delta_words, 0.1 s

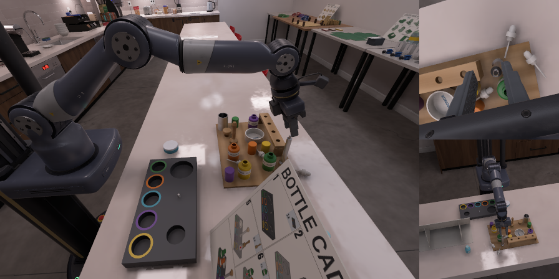R 236 345 464, 34 94 3, 8 0 -100, 34. Base. Camera 508, -3 63 77, 100 4 0

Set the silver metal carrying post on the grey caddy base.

R left 3 down 7 near 4 B500500500
